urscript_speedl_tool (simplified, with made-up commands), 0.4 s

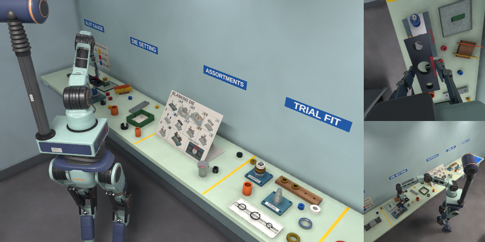R -603 917 1990, 0 100 0, 67 0 74, 61. Base. Camera 1089, 0 53 85, 100 0 0

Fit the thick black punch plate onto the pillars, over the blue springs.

speedl(in_tool([0.000, 0.000, 0.000, 0.00, 0.00, 0.00]), a=5)
rq_move(160)
set_base([0.102, 0.126, 0.003])
